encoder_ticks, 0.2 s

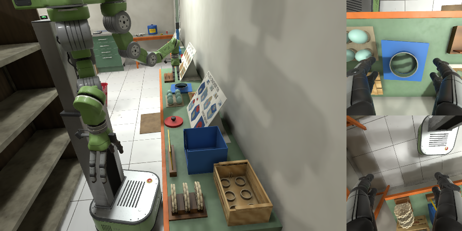R joints 58 -52 87 75 55 -141 -93, 238 -440 188, 0 0 -100, 0 100 0, 126, tips 18 -74 147, 18 74 147, -18 74 147, -18 -74 147. L joints 63 19 27 57 133 130 -9, 311 654 124, 0 -1 -100, -20 98 -1, 124, tips 18 70 147, 18 -70 147, -18 -70 147, -18 70 147. Torso joints 805. Base. Camera 591 -936 699, -17 84 -51, 98 17 -6
2708,1454,3036,2901,2674,440,990,126,18,-74,147,18,74,147,-18,74,147,-18,-74,147,2768,2264,2360,2699,3560,3531,1946,124,18,70,147,18,-70,147,-18,-70,147,-18,70,147,805,0,0,2048

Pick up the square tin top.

2713,1457,3034,2898,2676,440,985,126,18,-74,147,18,74,147,-18,74,147,-18,-74,147,2769,2256,2367,2706,3556,3537,1941,124,18,70,147,18,-70,146,-18,-70,147,-18,69,146,805,8,16,2035
